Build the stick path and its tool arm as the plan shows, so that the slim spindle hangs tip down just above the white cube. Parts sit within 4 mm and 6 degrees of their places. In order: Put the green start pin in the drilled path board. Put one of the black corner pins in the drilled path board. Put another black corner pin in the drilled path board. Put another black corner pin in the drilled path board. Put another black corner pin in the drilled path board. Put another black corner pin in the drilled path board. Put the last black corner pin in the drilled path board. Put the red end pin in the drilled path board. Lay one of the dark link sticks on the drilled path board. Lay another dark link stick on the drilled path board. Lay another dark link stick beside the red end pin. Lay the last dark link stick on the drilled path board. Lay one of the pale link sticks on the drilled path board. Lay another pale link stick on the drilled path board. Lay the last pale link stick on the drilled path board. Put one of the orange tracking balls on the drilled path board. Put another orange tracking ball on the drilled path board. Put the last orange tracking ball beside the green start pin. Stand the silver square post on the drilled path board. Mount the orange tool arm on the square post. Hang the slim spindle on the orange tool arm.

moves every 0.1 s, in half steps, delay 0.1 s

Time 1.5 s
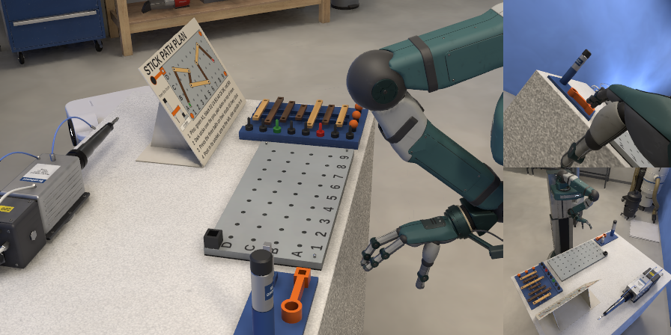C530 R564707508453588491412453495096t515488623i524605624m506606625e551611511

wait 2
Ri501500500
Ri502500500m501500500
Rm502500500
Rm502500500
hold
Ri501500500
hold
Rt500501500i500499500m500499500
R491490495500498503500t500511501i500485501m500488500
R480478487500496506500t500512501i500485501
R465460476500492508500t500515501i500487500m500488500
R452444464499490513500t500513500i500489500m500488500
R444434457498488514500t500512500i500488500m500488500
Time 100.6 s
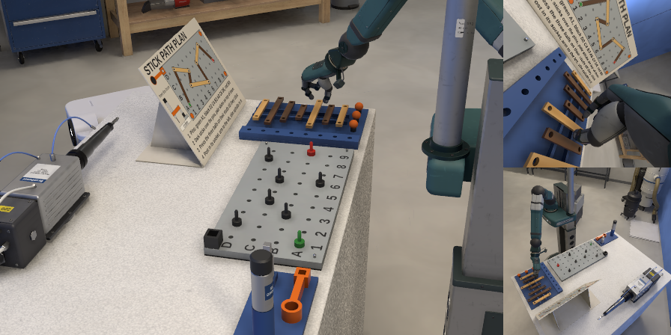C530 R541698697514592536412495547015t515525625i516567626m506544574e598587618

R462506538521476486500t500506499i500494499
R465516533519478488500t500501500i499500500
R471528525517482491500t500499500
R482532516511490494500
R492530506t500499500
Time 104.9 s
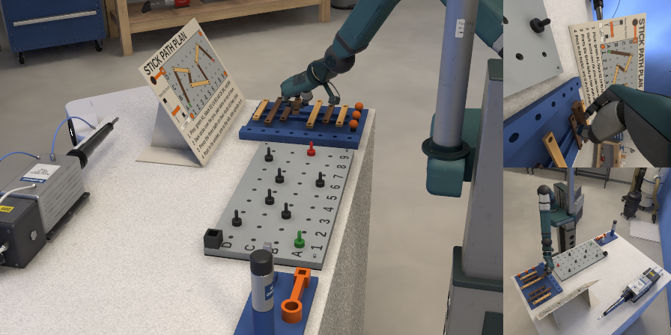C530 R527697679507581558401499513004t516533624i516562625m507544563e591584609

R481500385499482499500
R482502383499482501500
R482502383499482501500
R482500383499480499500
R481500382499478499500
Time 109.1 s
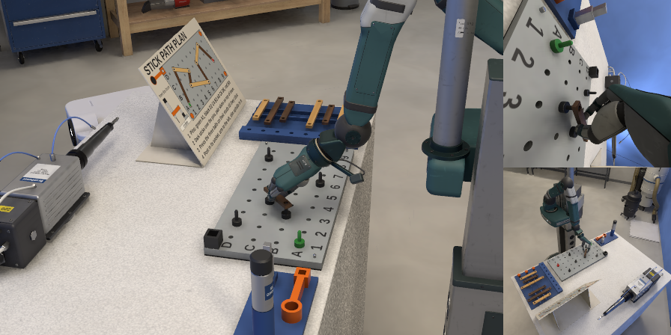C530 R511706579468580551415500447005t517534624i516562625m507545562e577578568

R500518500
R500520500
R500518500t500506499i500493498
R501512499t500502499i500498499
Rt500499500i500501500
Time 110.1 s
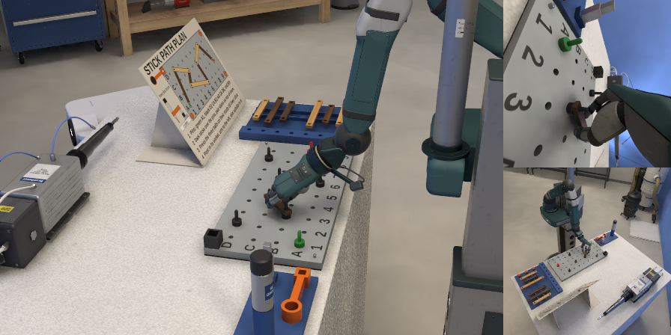C530 R511711579468580551415500447011t516529624i516566625m507545562e574581568

R500496500t499498500
R500478500i499501500m500500506
R500456503m500500502
R501442520500504500500t500499500m500500502
R502442545499510499500m499500504
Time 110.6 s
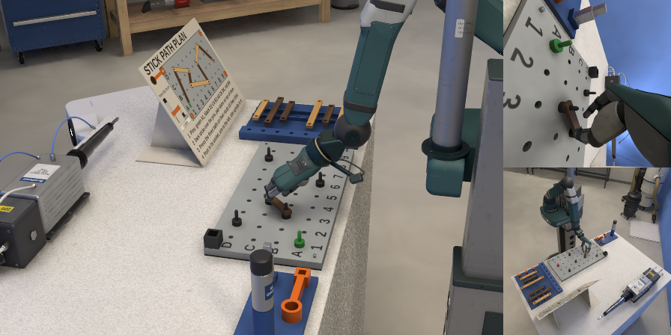C530 R511705580468580551415500447013t515527624i515568625m507544570e577577568

R499462578499518499500t500503500i501497500m499500503
R497486601499522499500t499502500i500498500m500500503
R498498612499526499500t500503500i501497500m500500501
R500500615499526499500t500499500i500501500m500500501
R500500615499524499500t500502500i500497500
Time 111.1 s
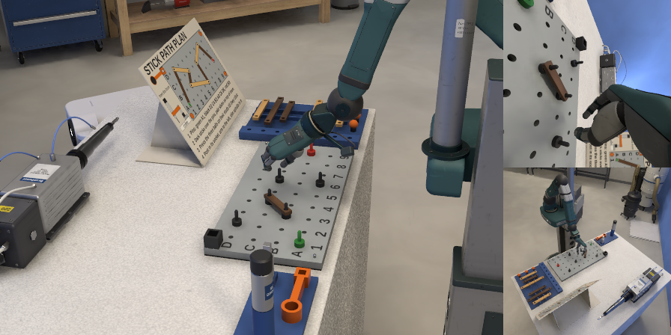C530 R511698602479581554407500463010t515529624i516565625m506543574e583573576

R501500617499524499500t500498500i499501500
R501500617497524500500t500503499i500497499
R500498615497522500500t500499500i500501500
R500500615499522501500
R502500616499520501500
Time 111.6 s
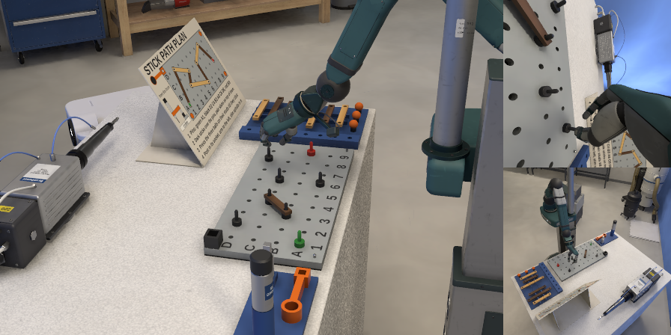C530 R511698632491583555401500484009t515529624i516565625m506543574e584576588

R502500616499520499500t500499501
R502498616499520499500
R500498615499518501500
R500498615499518501500
R502500613499518501500
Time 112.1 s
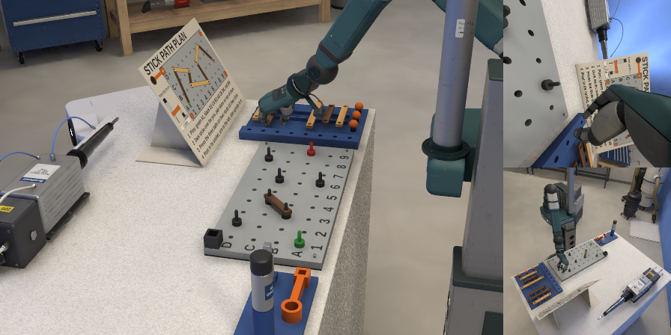C530 R511698661501584554400500502011t515528625i516566625m506543574e585583601

R502500613499516501500
R502500613499516501500
R500498615499516501500
R500498615499514501500
R502502610499514501500
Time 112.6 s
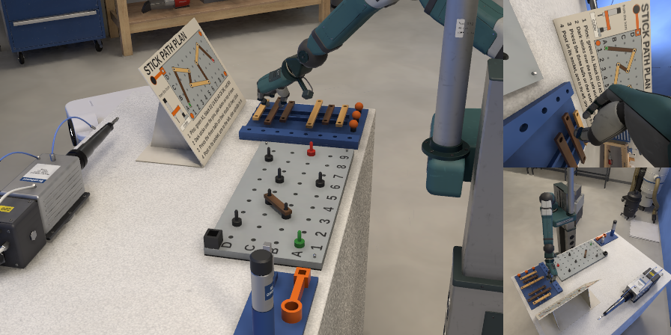C530 R511699691509585552401500517011t515528625i516566625m506543574e585595613

R501512596499512501500
R501522582500508500500
R499530551500504500500
R501532525501502501500
R499526507
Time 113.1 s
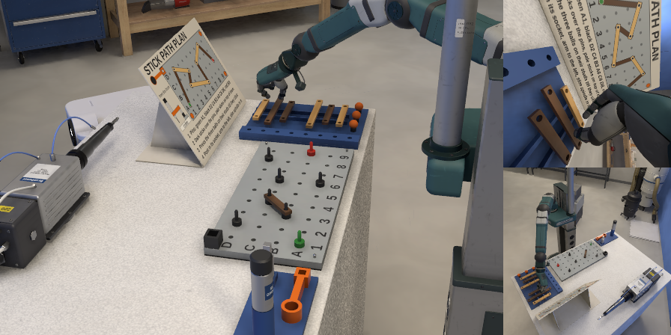C530 R512704711513586549403501525011t515528625i516566625m506543574e585614623

R499518501
R499510499
R501506499500500500500
R501504499
hold
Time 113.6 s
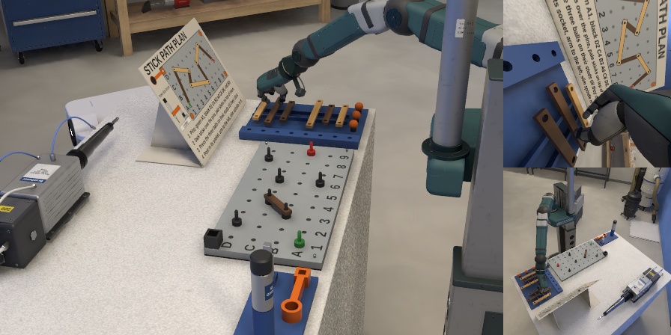C530 R512707712513586550403500525011t515528625i516566625m506543574e585618623

hold
hold
R500510500
R500522500
R501530499
R500526497
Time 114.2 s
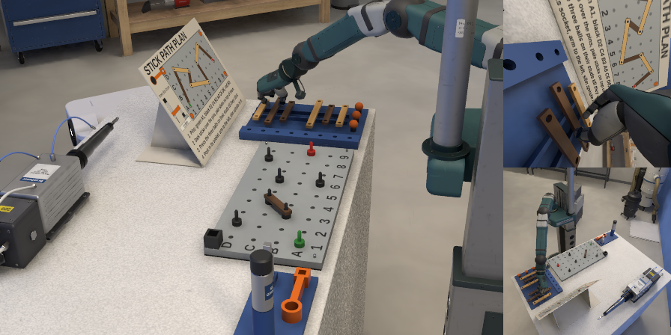C530 R512709712513586550403500525011t515528625i516566625m506543574e585620624

R499516499
R500506500
hold
hold
R500500500
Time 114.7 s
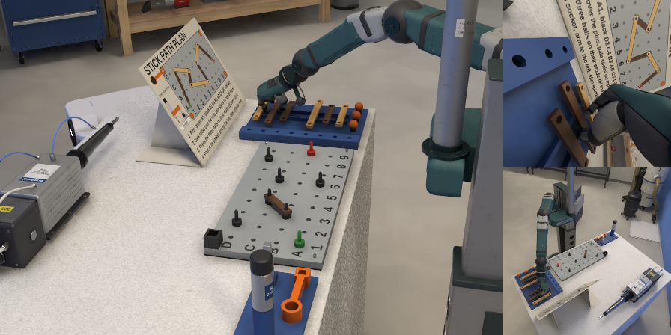C530 R512714712513586550403500525011t515528625i516566625m506543574e584623624

Rt500506500i500496500
hold
Rt500506500i500496500
Rt500501500i500499500
Rt500504499i500496499
Rt501508497i501492497m500500497
Rt501511497i501490497
Rt501510497m500500497
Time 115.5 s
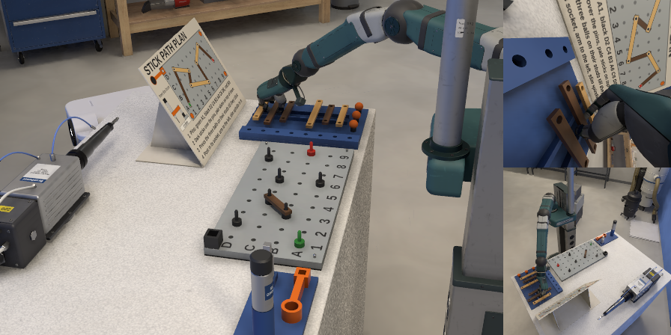C530 R512714712513586550403500525004t515533625i515562625m506544573e584623624

Rt501510497m500500497
Ri502490497m500500497
Rm500500497
hold
Rm500500497
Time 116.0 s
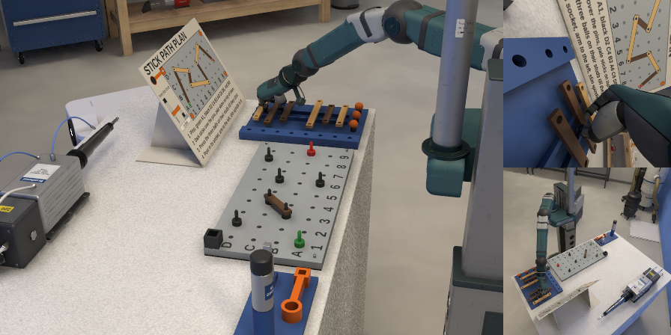C530 R512714712513586550403500525004t515534624i516562625m506544568e584623624

R500488500
R500466500
R500442489m500500497
R497422468500498500500
R493430439500494500500
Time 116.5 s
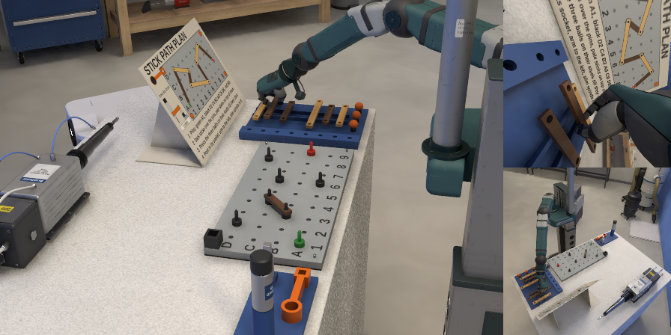C530 R512708711513586550403500525004t515534624i516562625m506544565e585617623

R492454411500490500500m500501499
R491480394499488499500
R490492387499486499500
R490498384499486499500
R488500383499486499500
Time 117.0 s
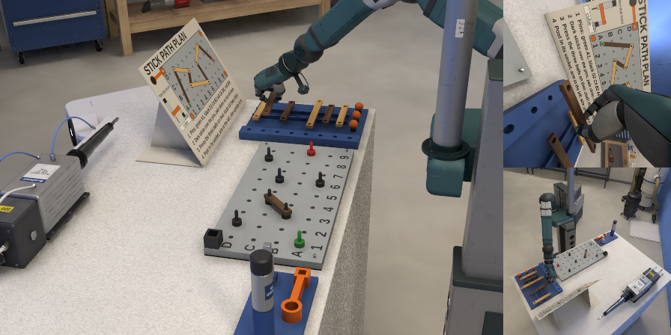C530 R510697692509586551402500517004t515534624i516562625m506545563e585596613

R487500384500484500500
R487502384500484500500
R488502386499484499500
R488500386499484499500
R488500383499482499500
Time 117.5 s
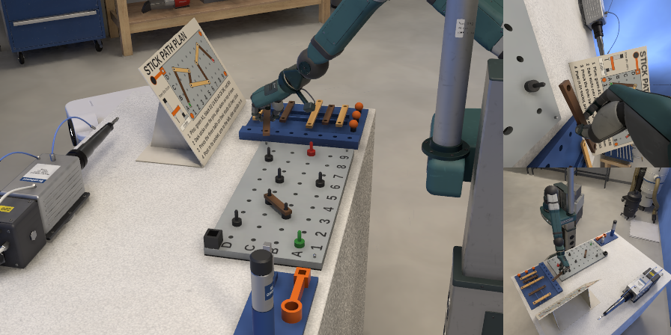C530 R506697659501586552400500502004t515534624i516562625m506545563e583585601

R488500383500482500500
R487500384500482500500
R487500384499480499500
R488500383499480499500
R488500383500480500500
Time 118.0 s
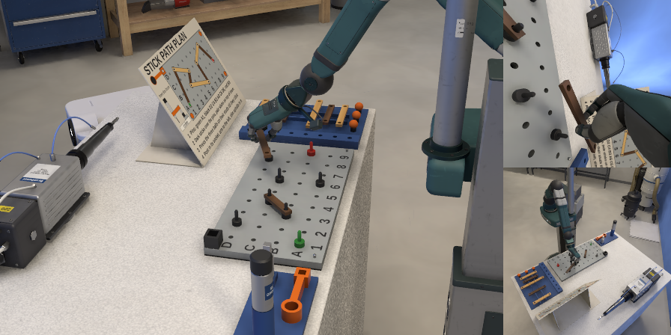C530 R503697629492586551401500485004t515534624i516562625m506545563e582578588

R488500386500480500500
R489500394500480500500
R491500410499484499500
R493500431499488499500
R495500458500492500500
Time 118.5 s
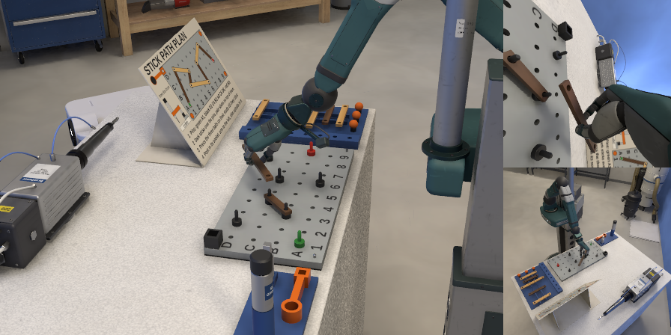C530 R500697602483586549405500467004t515534624i516562625m506545563e580575577

R498500479
hold
hold
hold
B503500501
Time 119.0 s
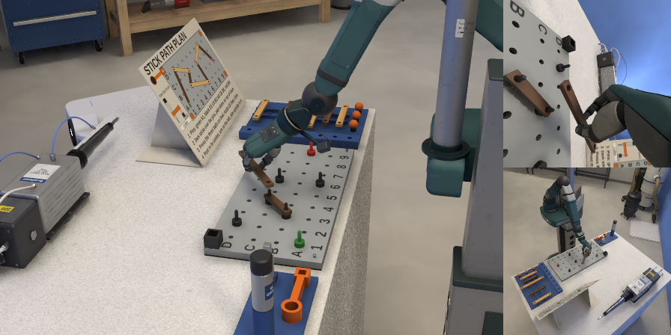C530 R499697597482586548407500464004t515534624i516562625m506545563e580575574

B514500505
B528500509
B542500510
B552500512
B559500517
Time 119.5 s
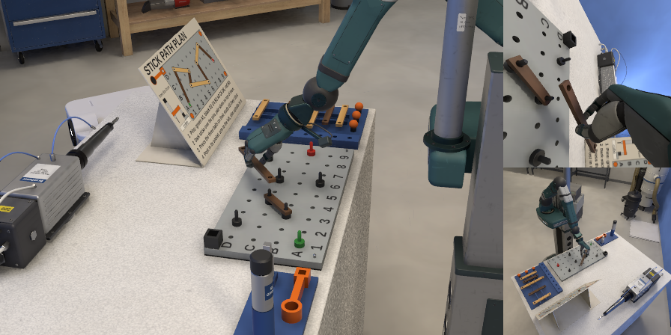C530 R500697604480586547408500460004t515534624i516562625m506545563e582575582

B561500519
B560500519
B554500518
B544500516
R500500497500500500500 B530500511
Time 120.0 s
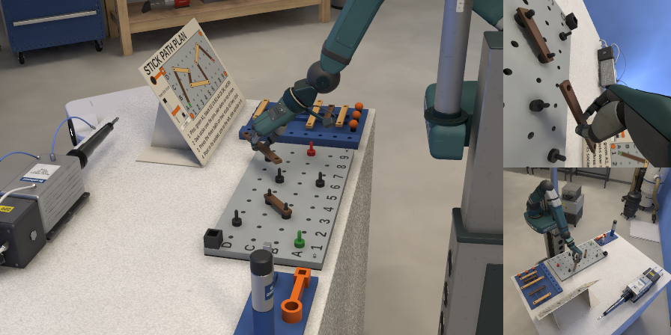C530 R503697624476586545411500454004t515534624i516562625m506545563e585575608

B515499506
B504499507
B499499518
R500498497 B499499534
B500499549
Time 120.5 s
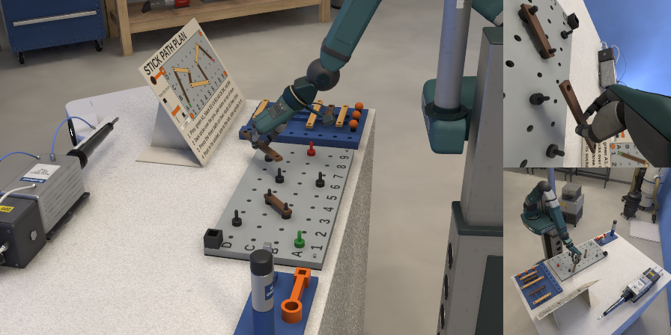C530 R503697625475586545413500452004t515534624i516562625m506545563e586575614

B500499560
R501500499 B500499568
B500499574
B500499576
R500500500 B500499574
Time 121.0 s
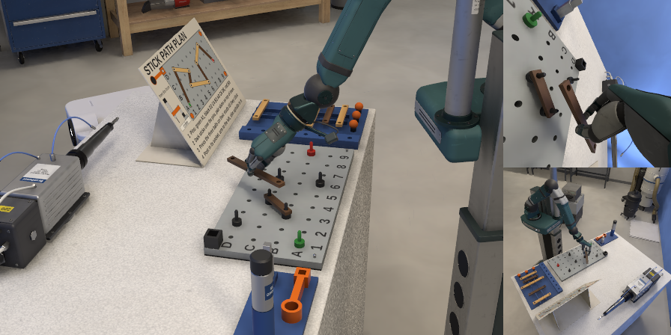C530 R499697593466586538425500434004t515534624i516562625m506545563e583575601

B500499569
B500499561
B500499550
R501498501 B500499536
B500499522
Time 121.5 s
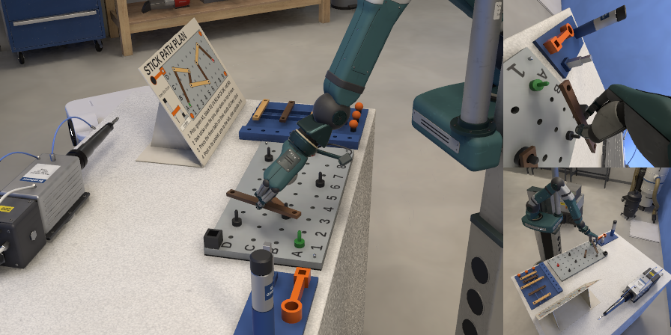C530 R504697556458586529444500417004t515534624i516562625m506545563e583575586

R500500503
hold
hold
hold
hold
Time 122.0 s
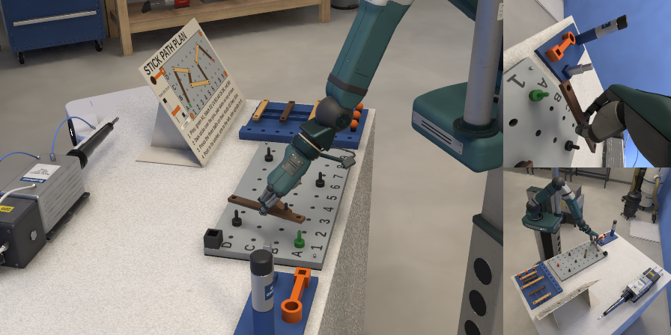C530 R505697553457586528446500416004t515534624i516562625m506545563e583575583

R501504514500502503500 B500500500
R501510525
R502518521500502503500
R500520511
R502518504
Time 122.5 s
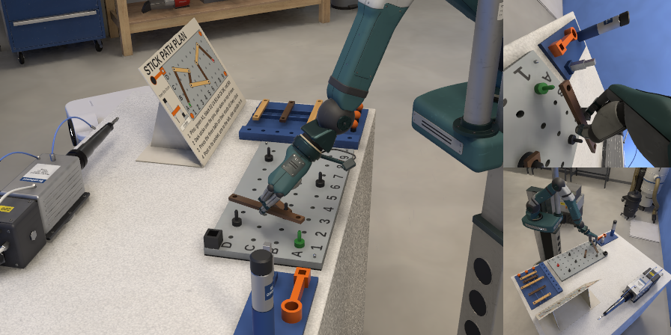C530 R505700557456585528445499417004t515534624i516562625m506545563e582576584

R500510500
R500506500
R500506500
hold
hold
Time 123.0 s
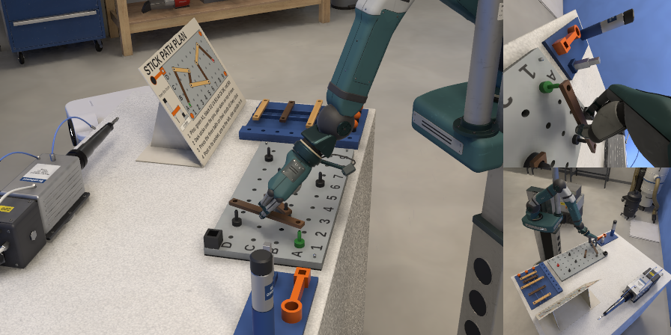C530 R505702557456585528445499417004t515534624i516562625m506545563e580578584

hold
R503500497499500501500
R503502494
R504504493
R503504494499500501500
R501506496
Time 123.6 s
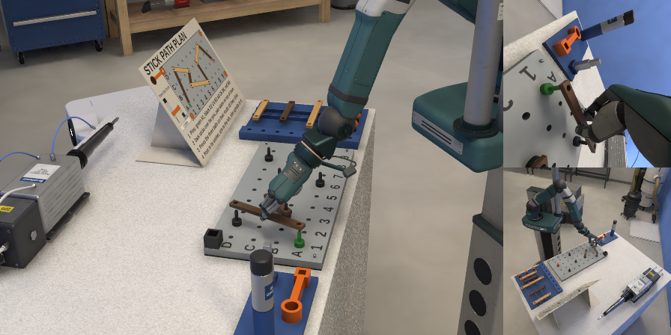C530 R505703556455585528445498417004t515534624i516562625m506545563e580578583

R501510499
R500510500
R500508500
R500506500
R500506500
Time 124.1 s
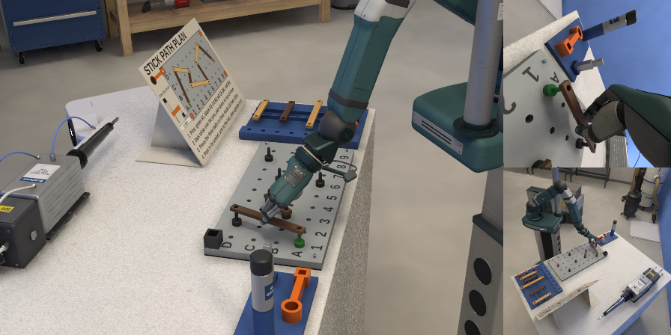C530 R506705556455585527445497416004t515534624i516562625m506545563e579580582

R500508500
R500508500
hold
hold
hold
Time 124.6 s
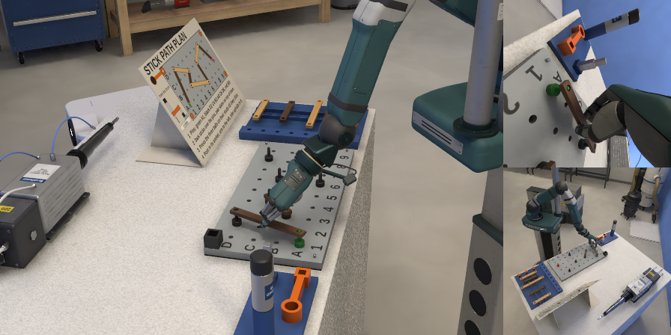C530 R505707556455585527445497416004t515534624i516562625m506545563e578581582

R503510500
R501518501
R500522500
R500518500t501507498i500492498
Rt500502499i500497499
Rt500499500i500501500
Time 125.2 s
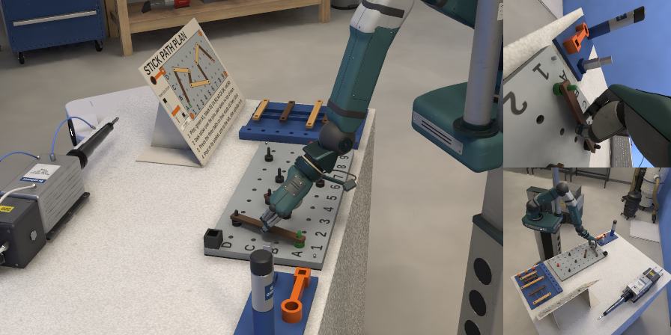C530 R506711556455585527445497416004t515534624i516562625m506545563e576584581

R500502500t500497500i500503500
R500502500t500495500i500505500
hold
Rt500496500i500501500m500499503
Ri500501500m500499506
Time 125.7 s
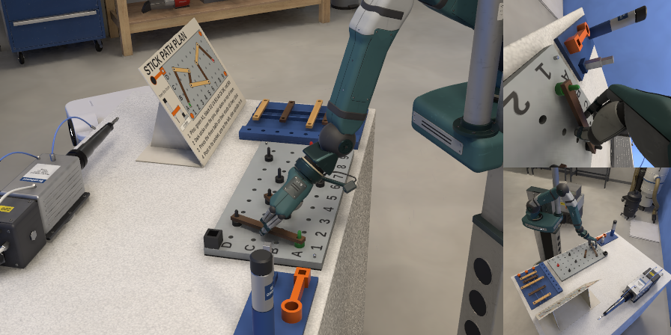C530 R506711556455585527445497416012t515529624i515567625m506545563e576585581

R500496500t501501500m500499511
R500484500t501505499i500497499m500500508
R500470500t500501500i499498500m500500505
R501458501t500503500i500497500
R501450501t500506499i501495499m500500498
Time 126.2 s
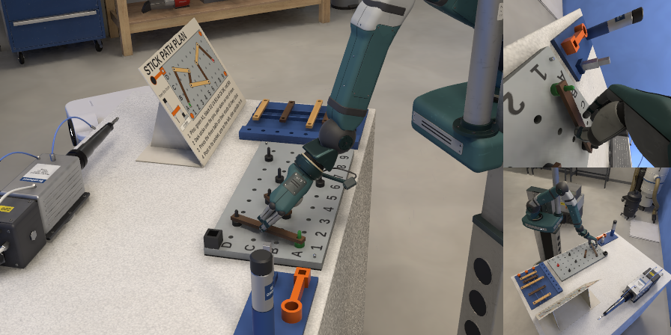C530 R506708556455585527445497416009t515530624i515566625m507543573e577582582

R500456500t500499500i500501500m500500501
R500468500i500501501
R500484500i499502501
hold
hold
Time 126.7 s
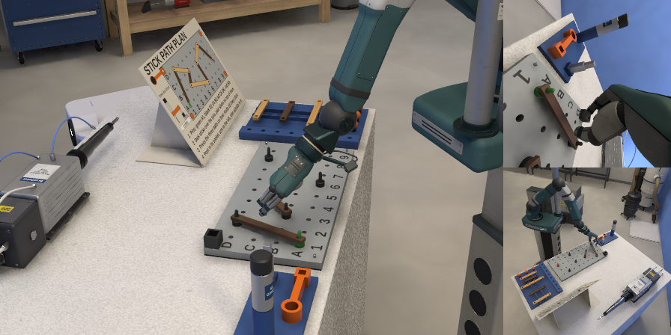C530 R506699556455585527445497416010t515529624i515566626m507543574e582576584

Rt500499500
B500500495
B500500485
B500500472
R500498503 B500500461
B500500451
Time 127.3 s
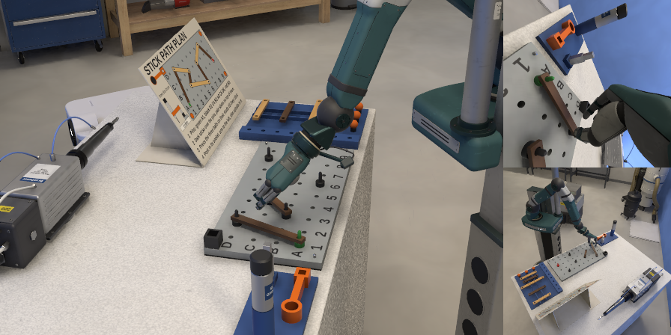C530 R504699563456585530441497420011t515528624i515565625m507543574e582576586

B500500443
R501500501 B500500435
B500500429
R500500503 B500500423
B500500420
